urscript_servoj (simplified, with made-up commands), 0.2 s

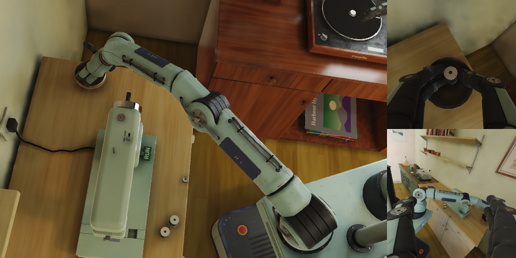R joints -8 6 -6 100 13 121 -70, 406 -67 592, -31 92 -21, 91 36 19, 152, tips 0 -92 177, 15 90 178, -15 90 178. L joints 18 73 -41 28 1 54 89, 822 659 54, 34 32 -88, 68 -73 0, 25, tips 0 24 176, 15 -24 178, -15 -23 178. Torso joints 525. Camera -8 758 1429, 34 -26 -91, -32 -94 15
right: servoj([-0.1386, 0.1102, -0.1128, 1.7420, 0.2298, 2.1198, -1.2243])
right: rq_move(0)
right: set_thumb([0.000, -0.092, 0.177])
right: set_index([0.015, 0.090, 0.178])
right: set_middle([-0.015, 0.090, 0.178])
left: servoj([0.3149, 1.2740, -0.7097, 0.4933, 0.0202, 0.9397, 1.5581])
left: rq_move(212)
left: set_thumb([0.000, 0.024, 0.176])
left: set_index([0.015, -0.024, 0.178])
left: set_middle([-0.015, -0.023, 0.178])
set_torso([0.525])

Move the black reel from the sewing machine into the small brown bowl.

left: servoj([0.2911, 1.2255, -0.7174, 0.5177, 0.0059, 0.9736, 1.5414])
left: rq_move(202)
left: set_thumb([0.000, 0.027, 0.176])
left: set_index([0.015, -0.026, 0.178])
left: set_middle([-0.015, -0.027, 0.178])
